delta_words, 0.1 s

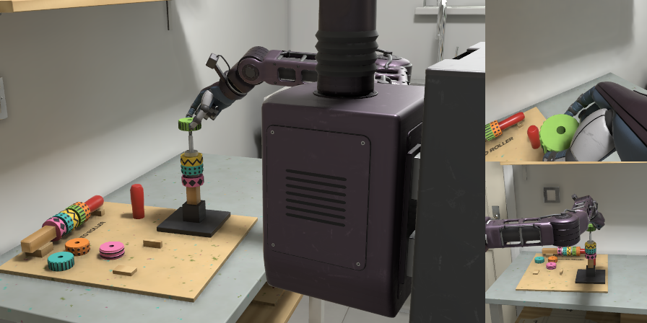R -120 292 1276, -62 77 -17, -26 0 97, 30, tips 13 10 104, 13 67 105, 5 38 53, -9 35 47, -18 35 43. Base. Camera 541, -1 29 96, 100 2 0

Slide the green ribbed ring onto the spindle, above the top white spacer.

R down 30 close 15t501515498i502485498m500500501r500500500l500500500 B500500500
